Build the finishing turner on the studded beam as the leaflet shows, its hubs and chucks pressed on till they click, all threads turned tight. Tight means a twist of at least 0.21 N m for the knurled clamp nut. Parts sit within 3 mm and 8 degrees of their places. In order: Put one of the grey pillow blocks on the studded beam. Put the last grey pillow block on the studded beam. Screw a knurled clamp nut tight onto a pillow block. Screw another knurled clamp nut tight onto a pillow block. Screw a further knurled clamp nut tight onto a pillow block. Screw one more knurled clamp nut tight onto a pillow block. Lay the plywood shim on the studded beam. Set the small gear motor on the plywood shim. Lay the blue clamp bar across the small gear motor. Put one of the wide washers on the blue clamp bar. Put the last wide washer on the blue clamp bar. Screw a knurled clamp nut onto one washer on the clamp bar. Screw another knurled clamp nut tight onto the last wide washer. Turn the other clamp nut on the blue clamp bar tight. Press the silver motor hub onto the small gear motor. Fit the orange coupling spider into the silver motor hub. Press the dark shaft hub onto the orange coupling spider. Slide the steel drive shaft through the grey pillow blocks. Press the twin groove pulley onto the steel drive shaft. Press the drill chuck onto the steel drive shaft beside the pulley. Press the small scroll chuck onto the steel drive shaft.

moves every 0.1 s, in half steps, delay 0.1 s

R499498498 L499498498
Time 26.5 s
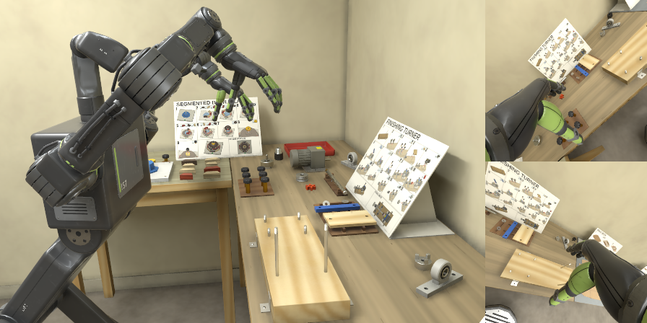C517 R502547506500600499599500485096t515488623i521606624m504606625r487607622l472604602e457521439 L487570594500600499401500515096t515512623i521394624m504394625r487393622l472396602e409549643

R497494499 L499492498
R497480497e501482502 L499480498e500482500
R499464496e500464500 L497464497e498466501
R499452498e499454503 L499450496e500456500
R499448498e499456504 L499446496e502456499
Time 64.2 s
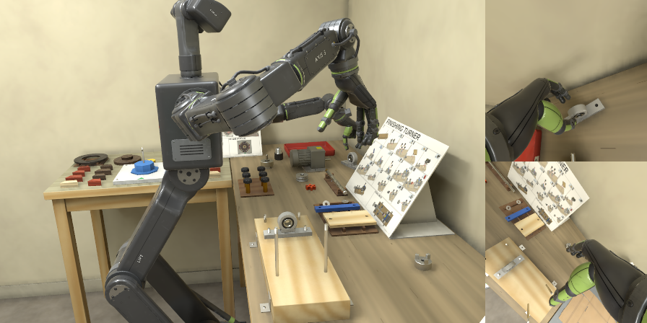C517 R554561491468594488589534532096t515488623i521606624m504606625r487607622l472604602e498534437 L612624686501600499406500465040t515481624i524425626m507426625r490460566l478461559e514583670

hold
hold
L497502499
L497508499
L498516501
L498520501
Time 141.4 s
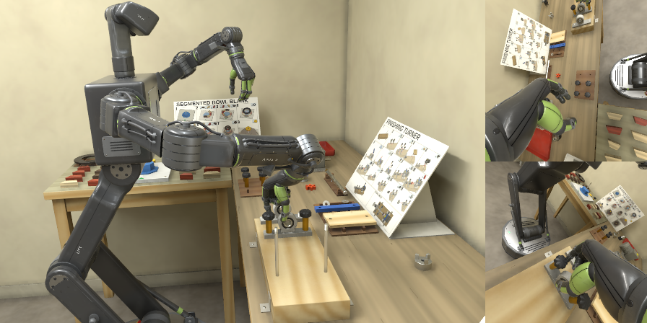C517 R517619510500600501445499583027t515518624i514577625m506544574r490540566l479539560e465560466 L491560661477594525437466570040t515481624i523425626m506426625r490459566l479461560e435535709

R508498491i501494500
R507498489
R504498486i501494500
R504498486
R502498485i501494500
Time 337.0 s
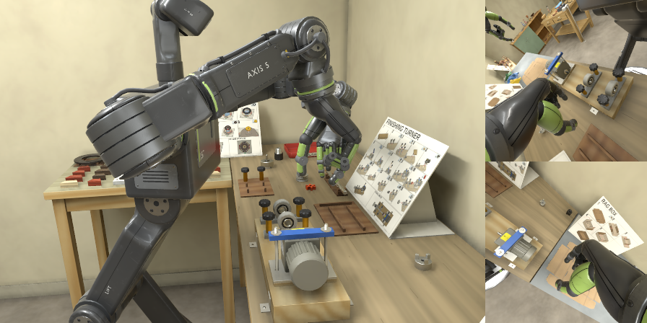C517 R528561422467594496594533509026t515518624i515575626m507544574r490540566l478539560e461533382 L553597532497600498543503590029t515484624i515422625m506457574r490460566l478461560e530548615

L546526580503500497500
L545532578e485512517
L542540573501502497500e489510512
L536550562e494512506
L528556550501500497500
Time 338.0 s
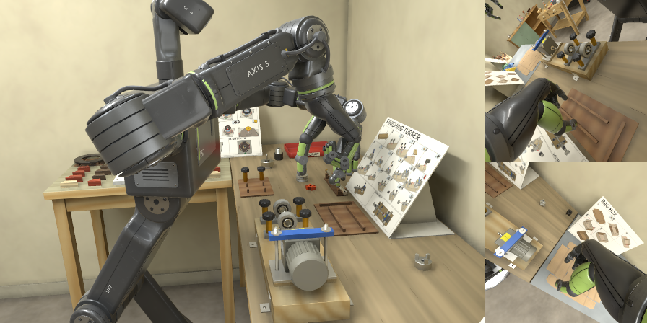C517 R528561422467594496594533509026t515518624i515575626m507544574r490540566l478539560e461532382 L570616559500600499544501590029t515484624i515422625m506457574r490460566l478461560e525555622

hold
hold
hold
L497496497
hold
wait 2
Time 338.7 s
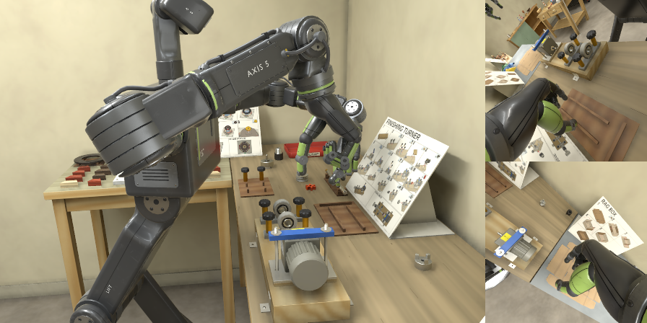C517 R528561422467594496594533509026t515518624i515575626m507544574r490540566l478539560e461532382 L570615558500600499544501590029t515484624i515422625m506457574r490460566l478461560e525555622

B498502503
B494507513
B487515528
B480522542
B474528554
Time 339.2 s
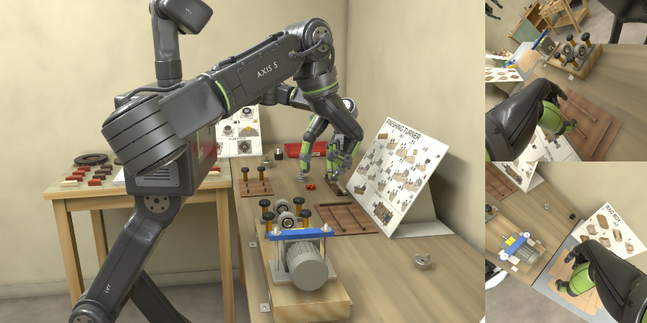C517 R532562434467594494593533517026t515518624i515575626m507544574r490540566l478539560e467532390 L562615573499600500537501593029t515484624i515422625m506457574r490460566l478461560e512555634

B469533563
B466536569
B465537571
L499498496 B465536571
B466535568
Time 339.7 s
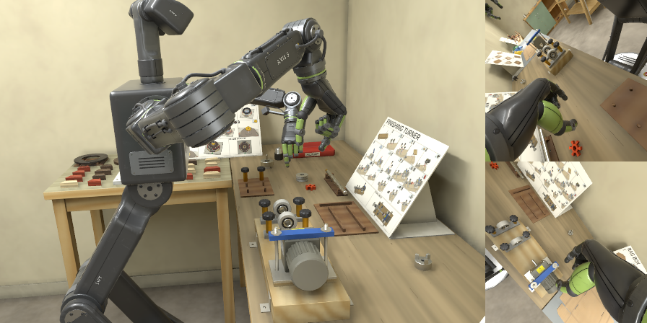C517 R533561476470594486587533537026t515518624i515575626m507544574r490540566l478539560e479532413 L531615619500600499514501599029t515484624i515422625m506457574r490460566l478461560e474555662

B469532562
B475527552
B481521541
B488514526
B494506512
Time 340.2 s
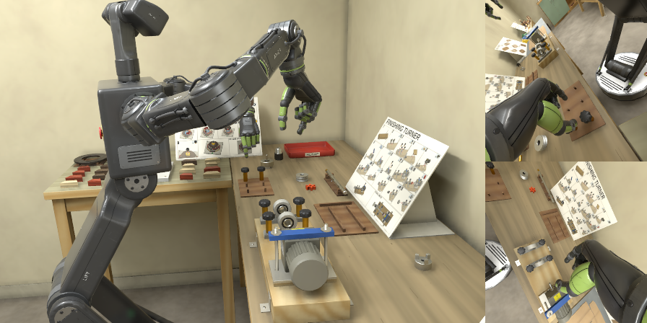C517 R526561512473594480577533555026t515518624i515575626m507544574r490540566l478539560e488532443 L495615651501600498493502600029t515484624i515422625m506457574r490460566l478461560e425555683

hold
hold
hold
hold
hold
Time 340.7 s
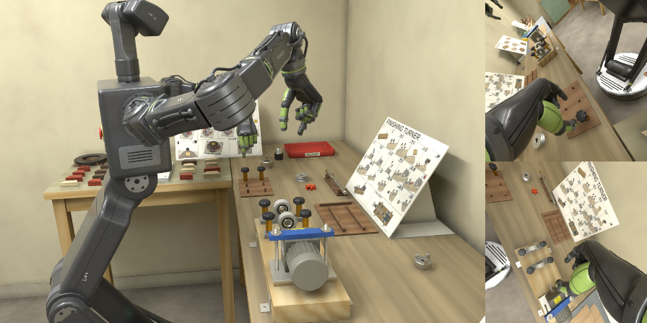C517 R527562512473594480577533555026t515518624i515575626m507544574r490540566l478539560e488532444 L495615651500600499493501600029t515484624i515422625m506457574r490460566l478461560e424555683

hold
hold
hold
hold
R497498499 L500502500
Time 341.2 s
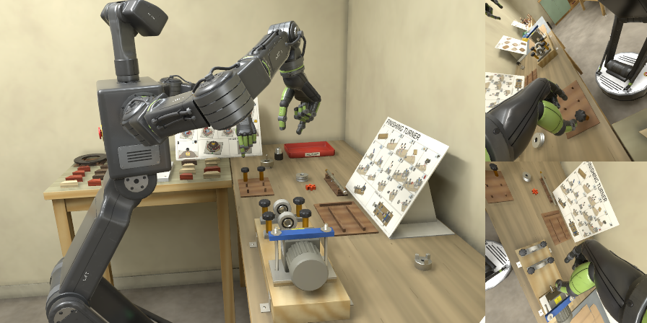C517 R527561512473594480577533555026t515518624i515575626m507544574r490540566l478539560e488532444 L495615651500600499493501600029t515484624i515422625m506457574r490460566l478461560e424555683

L501510502
L503520501
L503532501
L503540501
L502532499
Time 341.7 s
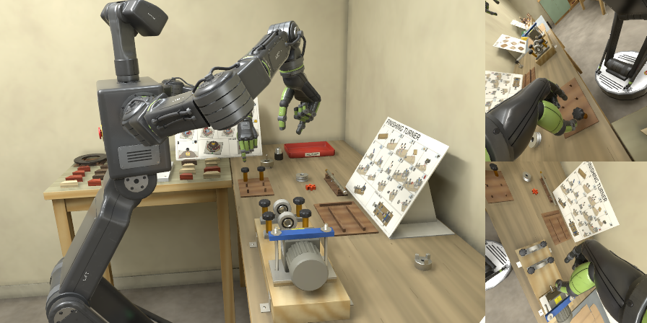C517 R527561512473594480577533555026t515518624i515575626m507544574r490540566l478539560e488532444 L496621652500600499493501600029t515484624i515422625m506457574r490460566l478461560e425557683

L500518500
hold
hold
L497498499
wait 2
L498504501
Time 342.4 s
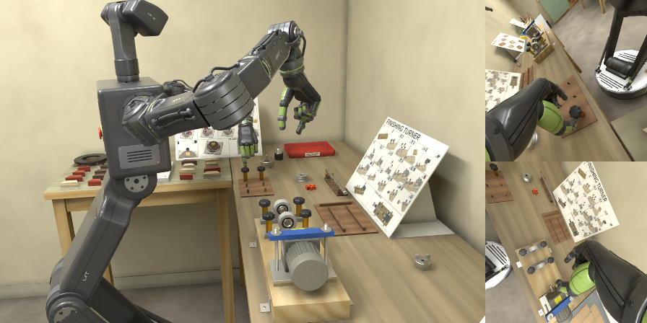C517 R527561512473594480577533555026t515518624i515575626m507544574r490540566l478539560e488532444 L496625652500600499493501600029t515484624i515422625m506457574r490460566l478461560e426559682

L498508501
L498516501
L498522501
L498522501
L497520499
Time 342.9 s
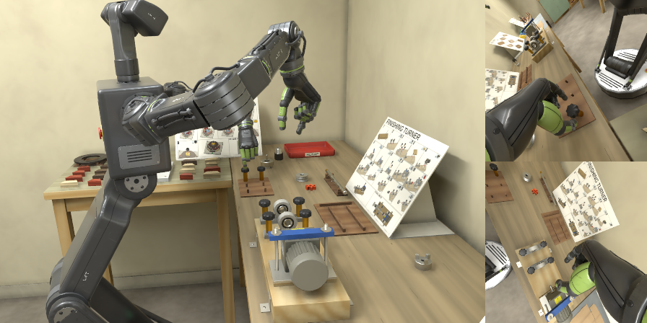C517 R527561512473594480577533555026t515518624i515575626m507544574r490540566l478539560e488532444 L496629652500600499493501600029t515484624i515422625m506457574r490460566l478461560e427561682

L497514499
L498508501
hold
hold
Lt500494500i500505500
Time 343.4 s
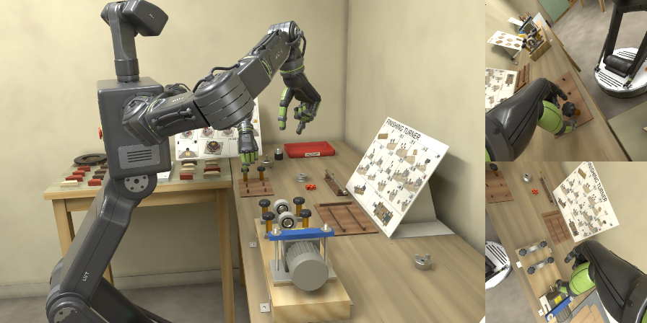C517 R527561512473594480577533555026t515518624i515575626m507544574r490540566l478539560e488532444 L496633652500600499493501600029t515484624i515422625m506457574r490460566l478461560e427563682

Lt500488500i500511500
Lt500488500i500511500
Lt500489500i500512500
Lt500499499i500502499r500500499
Lt501495498i501506498m500500497r500500497l501500498
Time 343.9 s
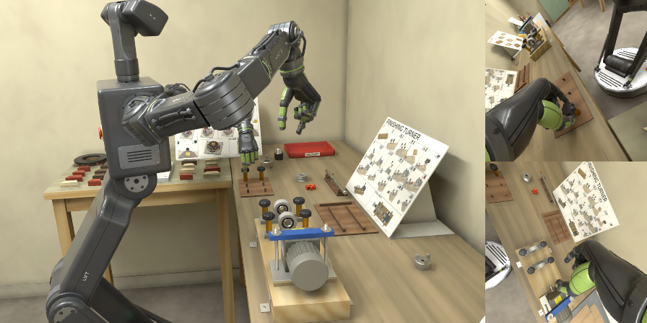C517 R527561512473594480577533555026t515518624i515575626m507544574r490540566l478539560e488532444 L496633652500600499493501600015t515474625i515431626m506457574r490460566l478461560e427563682

L499498498t501492497i501508497
L499492498m500500497r500500497l501500497
L497482499t501490498i501509498m500500497r500500497
L497470499m500500497l501500497e499484503
L497458499500498500500m500500497r500500497e495480504
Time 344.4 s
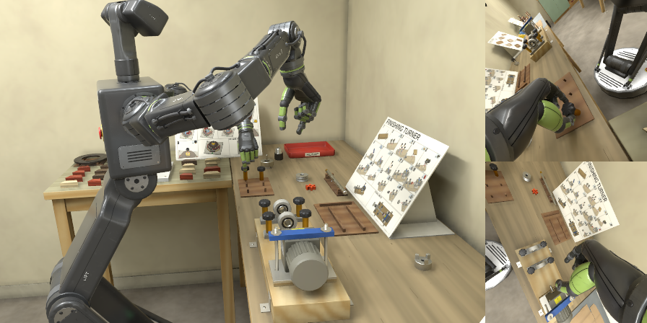C517 R527561512473594480577533555026t515518624i515575626m507544574r490540566l478539560e488532444 L496631652500600499493501600015t515474624i515432625m507456570r490460562l479461556e427562682

L499440496500494500500t500494499i501506499m500500497l500500498e489476506
L500428492500490500500t500497499i501504499m500500497r499499497l500499498e487474506
L502418485500484500500m500499498r499499499e485468507
L505412475500478500500m500499500l500499500
L508410464500474500500t500495500i500504500m500500501r500499501
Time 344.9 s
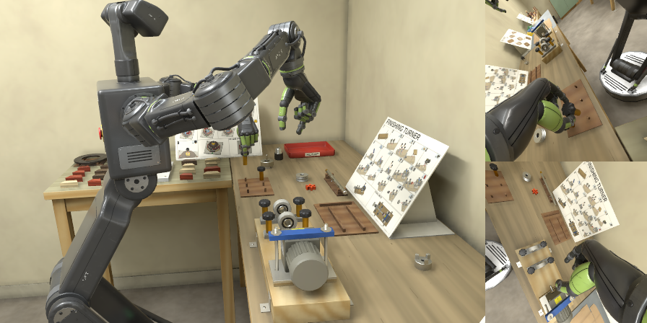C517 R527561512473594480577533555026t515518624i515575626m507544574r490540566l478539560e488533444 L496612649500600499483501599016t515475624i516432625m507456566r490459559l479460553e424555684

L509414455500474500500
L512422444500474500500t500494499i500505499
L515428434500474500500t500493498i500507498m500500499r500500499l500500499
L517436428500474500500t501492498i501508498r500499498e521468493
L518442423497472499500t500491498i501509498m500499498l500499498e524464490
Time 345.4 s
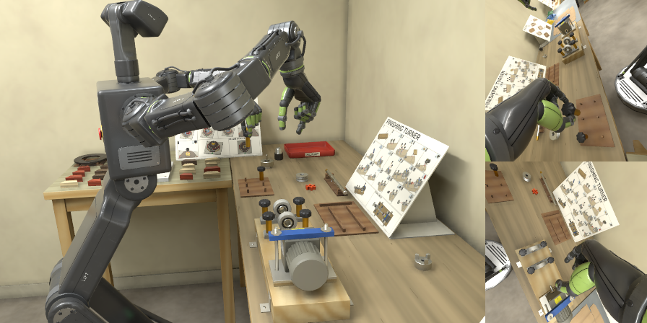C517 R527561512473594480577533555026t515518624i515575626m507544574r490540566l478539560e488532444 L500590633500600500457500590015t515474624i515432625m507456566r490458559l478459553e424546683

L518448417497472499500t500492498i501508498m500499498r500499498e533462485
L517456413500474500500t500494499i501506499
L520460410500472500500t501496499i501504499m500500501r499500500l501500500
L522466409498472501500m500501502r500501502l501501501
L521470407497474499500t500496499m500501502l500501502e556456464
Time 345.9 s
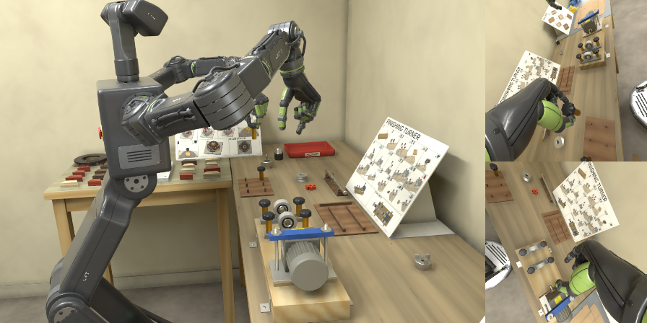C517 R527561512473594480577533555026t515518624i515575626m507544574r490540566l478539560e488532444 L506579611500600500437500578016t515475624i515432625m507455565r490458557l479459552e432537679

L519476408499474498500t500495499m500500502l500501502e557448455
L518482410500472500500t500494499i500506499m500500501l500500501e557448448
L520484410500472500500t500493499m500500499e559452442
L520488410499474498500t501492499i501508499r500499499l500499499e561458433
L520492410497474499500t500494499i501507499e558460425
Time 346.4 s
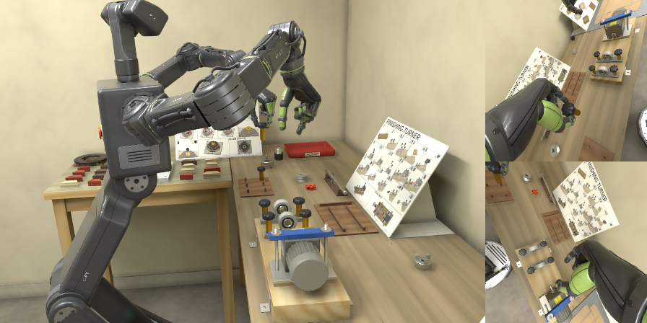C517 R527561512473594480577533555026t515518624i515575626m507544574r490540566l478539560e488532444 L512574586499600500420500560015t515474624i515432625m507456566r490458559l478459554e448524666

L518500417497476499500t500493498i501508498m500499499r500499498l500499498e552466425
L516504426499480498500t500492498i501509498m500499498e547476429
L511504448500486500500t500490498i501510498e533486446
L505504469t501493499i501506499
L500502487t501494499i501505499
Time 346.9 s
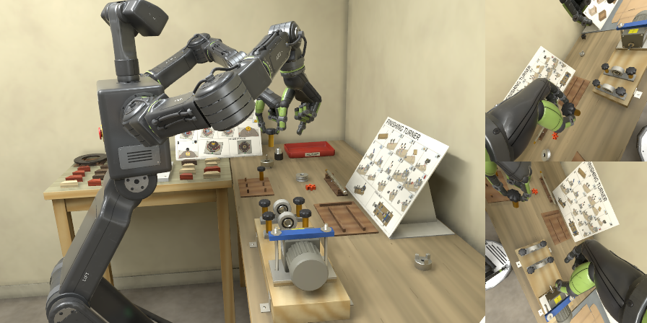C517 R527561511473594480577533555026t515518624i515575626m507544574r490540566l478539560e488532444 L517575567499600500410499544015t515474624i515432625m507455564r490457557l478458552e462516647

L497500499499498498500t500496499i500504499m500501502r500501501l501501501
Li500504499r500501502l501501502
Lm500501503
Lr500500502
hold
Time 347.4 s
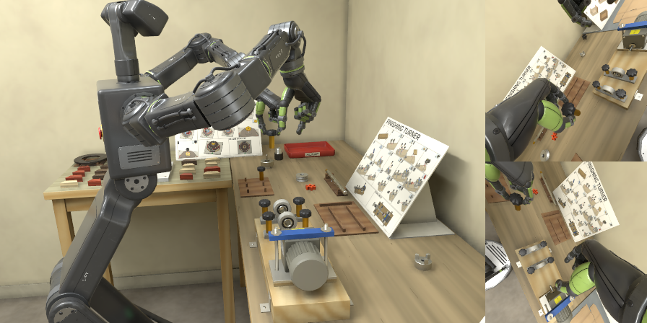C517 R527561512473594480577533555026t515518624i515575626m507544574r490540566l478539560e488532444 L517576566500600500410500543016t515474624i515432625m507456566r490458559l479459554e463515645

L497498503
L495498506
hold
hold
hold
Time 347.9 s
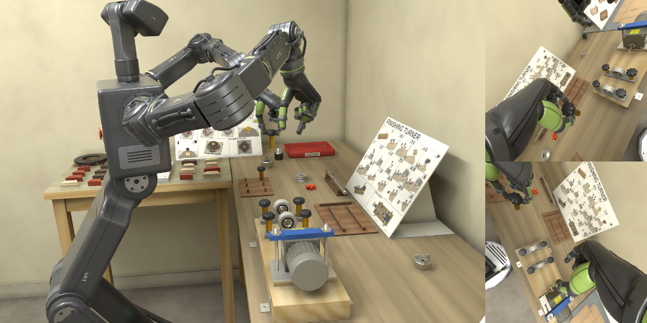C517 R527561512473594480577533555026t515518624i515575626m507544574r490540566l478539560e488532444 L517576566500600500410500544015t515474624i515432625m507456567r490458560l479459554e462515646

B500499499
B503495492
B507486480
B512475465
B516465452
Li501505499m500500501l500500501 B519458441
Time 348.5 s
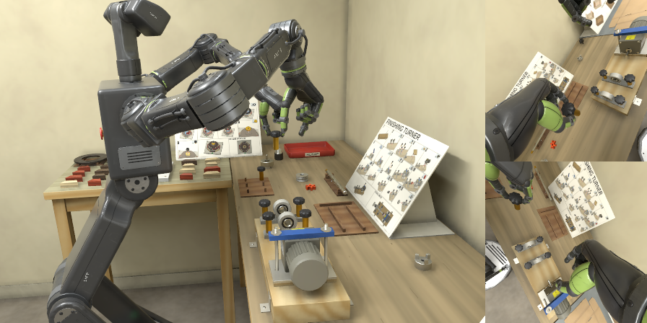C517 R528561502472594481580533550026t515518624i515575626m507544574r490540566l478539560e486532435 L521576557500600499413501549016t515474624i515432625m507456567r490458560l479459554e472516638

Lt500494499i501506499 B521453434
Li501507499m500499499r499500499l500500499 B522449430
Lt501492498i501508498m500499498r499500498 B522448428
Lt501491498i501509498m500500497r500499497l500499498 B521451431
Lt501490498i501510497m500500497l500499498 B520455436
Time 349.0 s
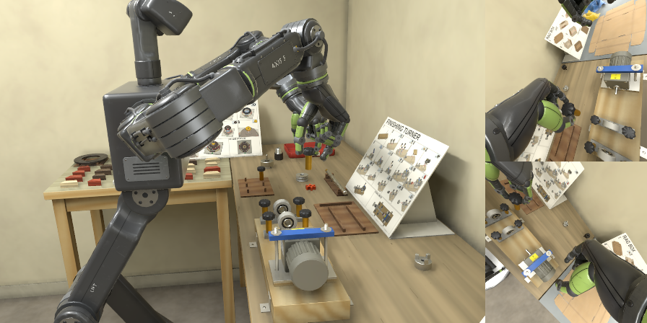C517 R531562450468594490590533529026t515518624i515575626m507544574r490540566l478539560e472532398 L538576505499600500428500569015t515474624i515432626m507456566r490458559l478459553e510515598

Lt501492498i501508498r500499498 B518461445
Lt501495499i501504499r500500499 B514468456
Lt500496499i500503499m500500502r500501501l501501501 B510478469
Lm500500503r500501502l501501502 B506488483
Lr500501502
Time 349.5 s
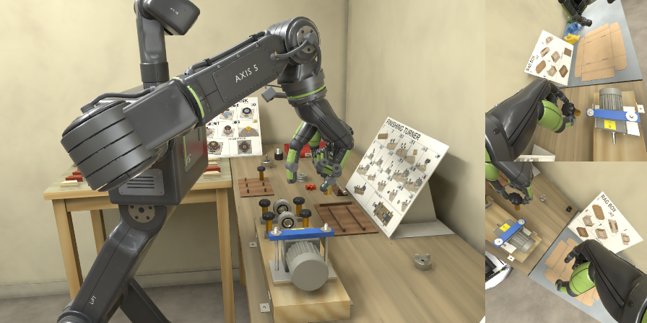C517 R523562412467594496594533511026t515518624i515575626m507544574r490540566l478539560e456532373 L540576465500600500442500582016t515474624i515432625m507456564r490458557l478459552e531515563

L500498508498500501500i501505499m500500502r500500502
L499498504t501495499i501506499r500500501
Lt501494499i501507499m500500499r500500499
Lt501493499i501508499r500499498l500500499
Lt500492498i501509498m500500497l500499498
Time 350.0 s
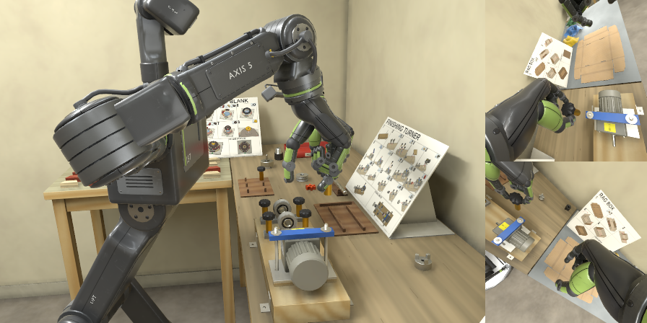C517 R522561413467594496594533510026t515518624i515575626m507544574r490540566l478539560e455532372 L540576465499600499443500582015t515474624i515432625m507456567r490458559l479459554e532516561

Lt500490498i501509498m500499498r499499498
Lm500499498
Lt501490498i501510498l500500499
hold
hold
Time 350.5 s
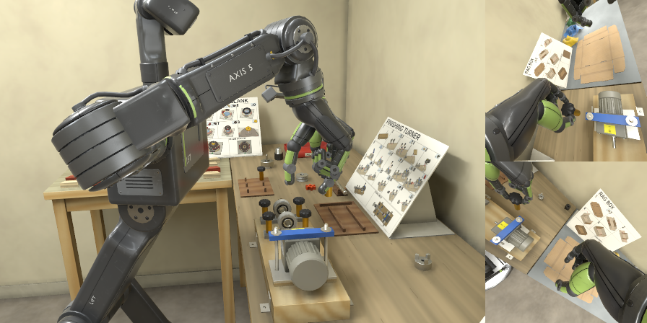C517 R522561412467594496594533510026t515518624i515575626m507544574r490540566l478539560e455532371 L540576464499600499443500582015t515474624i515433625m507455563r489457557l478458551e532516560

L498500501
L496506501500502500500
L494514502
L495526504499502498500
L493540504
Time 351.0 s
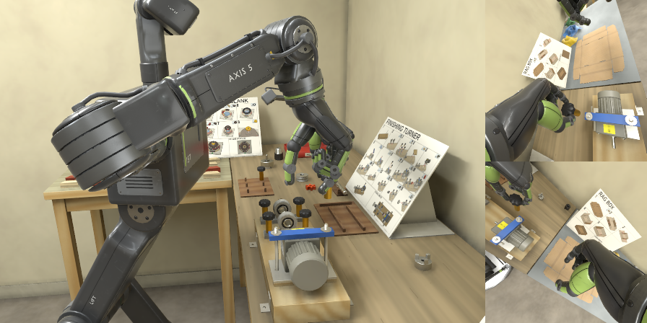C517 R522561411467594496594533510026t515518624i515575626m507544574r490540566l478539560e455532371 L540578464499600500444500583015t515474624i515433625m507455563r489457557l478459551e532517560

L494546502
L496544501t501493499i501507498
L497536503t501496500i501504499m500501501r500500501l501500501e506514494
L497522503497500499500m500501503r500501502l501501502
L497508503t500495499
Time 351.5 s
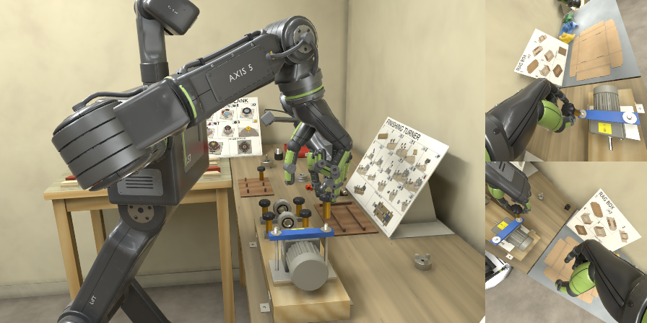C517 R522561412467594496594533510026t515518624i515575626m507544574r490540566l478539560e455532371 L539589464500600499444500583016t515475625i515433625m507455563r489457557l478459551e535522558

Lm500500503r500501502l500501502
L499498503
hold
hold
L499500503
L496504501
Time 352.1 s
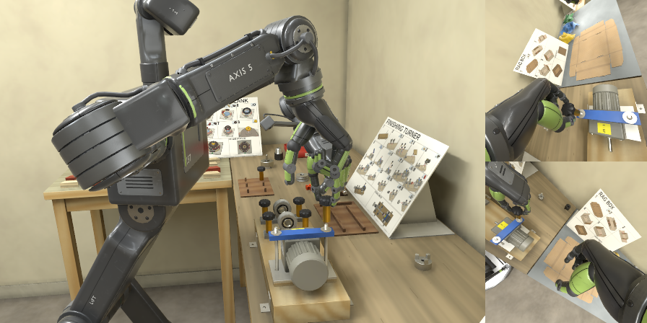C517 R522561412467594496594533510026t515518624i515575626m507544574r490540566l478539560e455532371 L539591464500600499444501583016t515474625i515432625m507456567r490459560l478460554e535522558

L496508501
L499508503
L499508503
L499508503
L499508503
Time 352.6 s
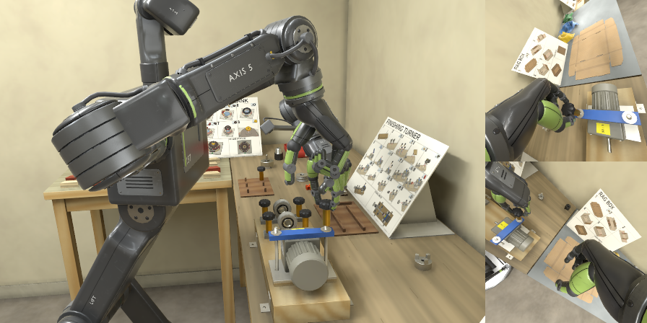C517 R522561412467594496594533510026t515518624i515575626m507544574r490540566l478539560e455532371 L539593463500600499444501583016t515474625i515432625m507456567r490459560l478460554e535524558

L499506503
L497504503
hold
hold
L498498507503500501500t501496499i500504499
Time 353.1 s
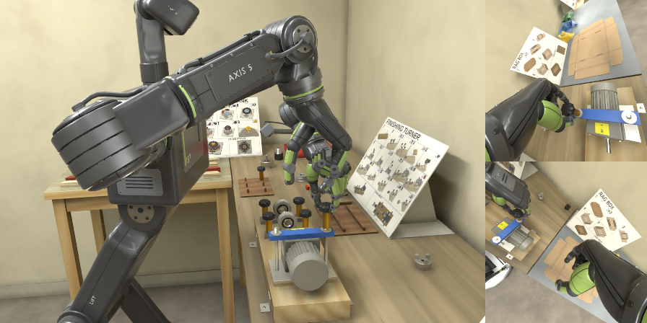C517 R522561412467594496594533510026t515518624i515575626m507544574r490540566l478539560e455532371 L539595463500600498444502583015t515474624i515432625m507456567r490459560l478460554e536525558

L495494512503500503500t500499500i500501500
L494494514t500502500i500499500
L490496516t499505500i500499499
L479498513t499507500i500499499
L469498508t500507500i500500499m500501503r500500502l500500502
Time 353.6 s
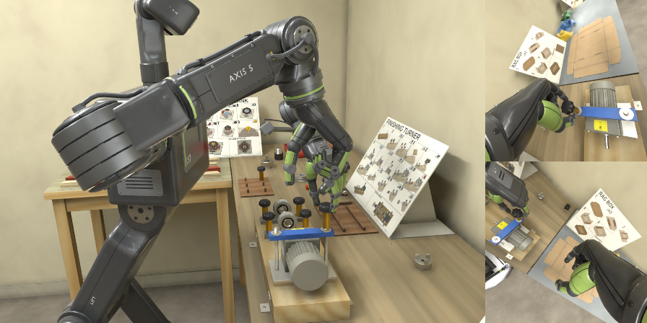C517 R522561411467594496594533510026t515518624i515575626m507544574r490540566l478539560e455532371 L538594465499600500444500583020t515475624i515424626m507456567r490459560l478460554e536524559

L464498511m500501505r500502503l501501504
L467498523t501502500i501506499m499500505r500502503l501501504e496490508
L479498534i501509499r500501503e495490523
L494498542i500510499m500500502l500500502
L516498539i499508500r500500502
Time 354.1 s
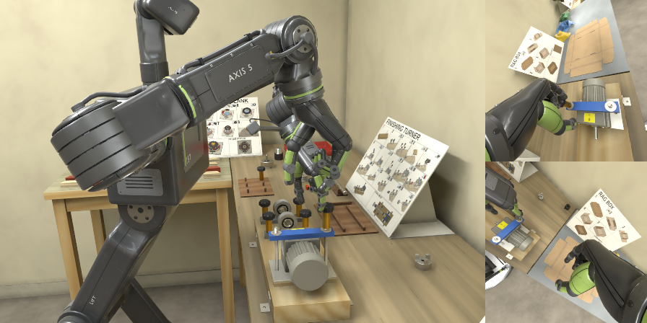C517 R522561411467594496594533510026t515518624i515575626m507544574r490540566l478539560e455532371 L531594469499600500444500583028t515482624i516421625m506456573r490461563l479461558e535522561

R501498504 L532498530m500500501r500500502
L539500511i498499501
L535500491i499497500r500499501
L524498476i499494501
L513498467i499491501
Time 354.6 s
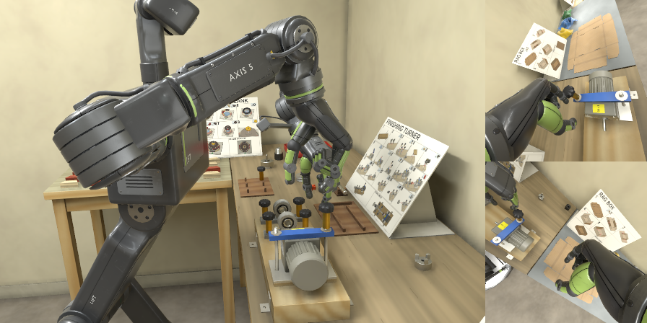C517 R522561412467594496594533510026t515518624i515575626m507544574r490540566l478539560e455532371 L539594473499600500444499583022t515481624i515433624m506456574r490460566l478461559e535524566

L494498462i499489501
L478498465i500491501
L465498475i501495500e499492471
L460496492e497488482
L464496511i501502500
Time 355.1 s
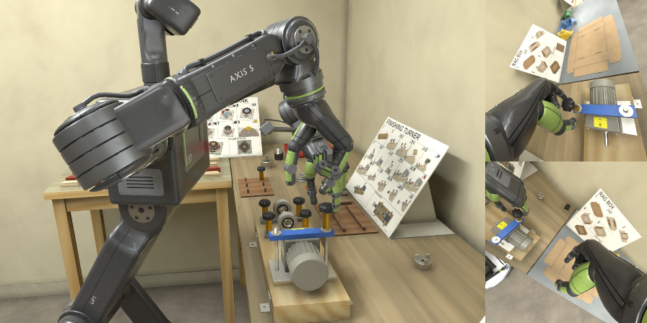C517 R522562411467594496594533510026t515518624i515575626m507544574r490540566l478539560e455533371 L537595466499600500444499583028t515481624i514420626m506456574r490460566l478461559e535524559

L472498525i501504500
L485500534i501505500
L496500539i500508500
L514500539i499509499
L533498532i498507499
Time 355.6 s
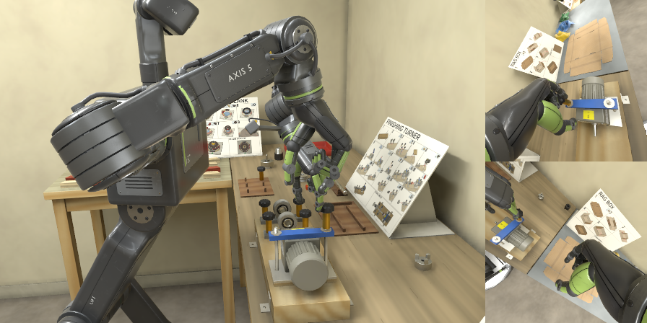C517 R522561411467594496594533510026t515518624i515575626m507544574r490540566l478539560e455532371 L531595472499600500445500583027t515482624i517424626m506456574r490460566l478461559e534523565

L542500512
L539500492i498497500
L528500476i498494501
L515500466i498491501e504498465
L494500462i498489501e503494461
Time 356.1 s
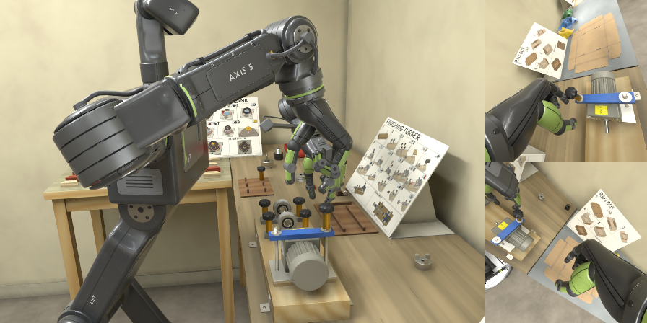C517 R522561412467594496594533510026t515518624i515575626m507544574r490540566l478539560e455532371 L539595473499600500444500583022t515482624i515433624m506456574r490460566l478461559e535524566

L478498465i499490501
L465498475i500495501
L462498491
L466498511i501502500
L472498525i501504500
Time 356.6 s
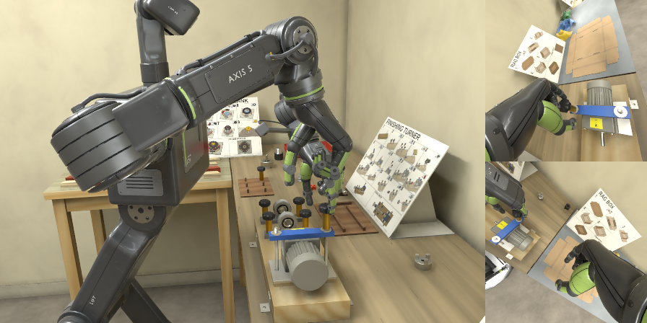C517 R522562411467594496594533510026t515518624i515575626m507544574r490540566l478539560e455533371 L535595465499600500444499583029t515482624i513418626m506456574r490460566l478461559e535523558

L485498534i501505500
L498498540i501509499
L516498539i499511499
L533500532i499509499e496498526
L542500512i498502500
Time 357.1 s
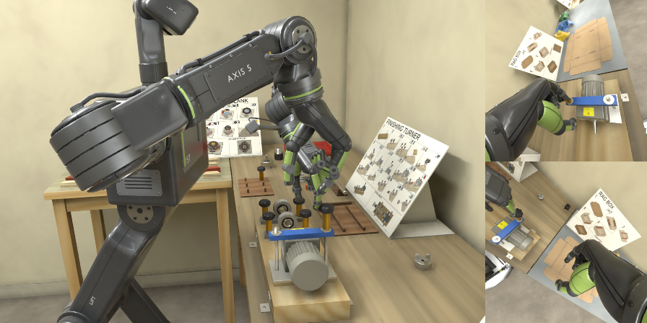C517 R522561411467594496594533510026t515518624i515575626m507544574r490540566l478539560e455532371 L531595473499600500445500583025t515482624i517426625m506456574r490460566l478461559e535523565

L539500492i498498500
L528500476i497494500
L515500466i498491501
L497500463i499489501
L478498465i499489501
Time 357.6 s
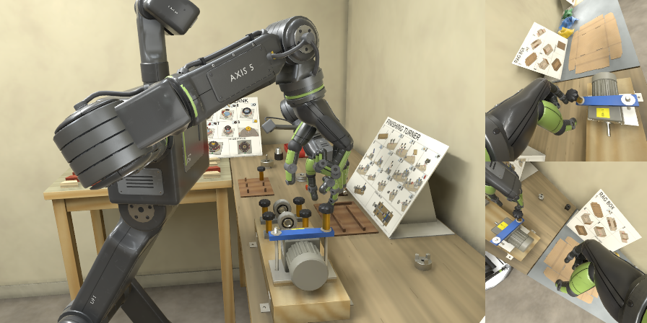C517 R522561412467594496594533510026t515518624i515575626m507544574r490540566l478539560e455532371 L540595471499600500443499582023t515481624i515432624m506456574r490460566l478461559e535524564

L464498473i500494501
L461498489
L465498509i501502500e497492497
L474498525i501504500
L486498536i501505500
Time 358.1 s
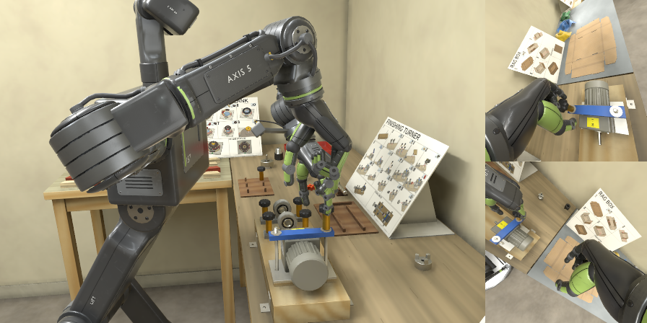C517 R522561411467594496594533510026t515518624i515575626m507544574r490540566l478539560e455532371 L532595466499600500444500583030t515482624i514418626m506456574r490460566l478461559e535522559

L496500541i501508500
L516500539i499510499
L531500532i499509499
L527500519i498502499
Li498498500
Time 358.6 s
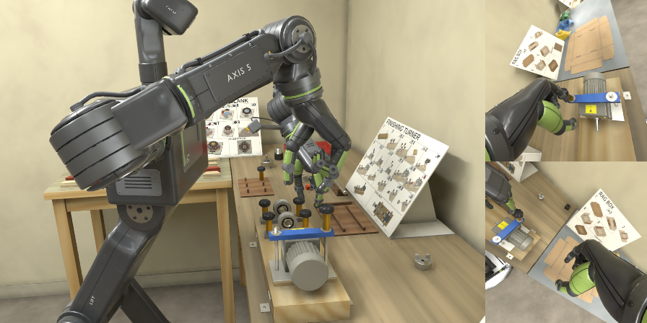C517 R522561412467594496594533510026t515518624i515575626m507544574r490540566l478539560e455532371 L534595475499600500444500583024t515482624i517429625m506456574r490460566l478461559e534523568

Li498497500
Li499496501
L500498500i499495501
L513496494i500494501
L527496485
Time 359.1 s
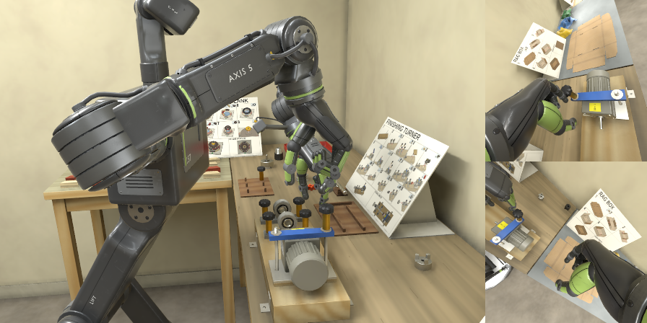C517 R522561412467594496594533510026t515518624i515575626m507544574r490540566l478539560e455532371 L535595475499600500444499583024t515481624i515429625m506456574r490460566l478461559e534523567

L527498473i500491501
L514500464i499488501e504498465
L496500461i500488501
L481498466i501492500
L481496481i501497500
